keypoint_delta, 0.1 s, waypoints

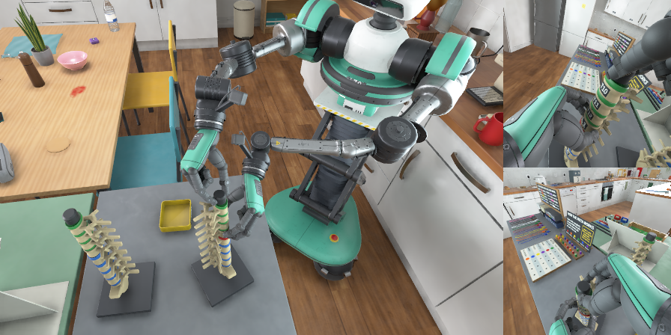R -52 497 376, 42 81 -42, -71 0 -71, 9, tips 15 29 124, 16 62 125, 6 44 66, -10 41 58, -21 39 53. L -42 615 377, -69 57 -45, -54 1 84, 36, tips 15 -21 124, 24 -72 125, 6 -71 125, -9 -40 58, -21 -40 53. Base. Camera 1621, 3 74 68, 100 -4 0

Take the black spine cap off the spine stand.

R500497501494500493507500506t504532486i505468484m500500499r500500499l500500499 L500506500507501487492501512t503466488i498519495m500517494r500499499l500500499 B500500500
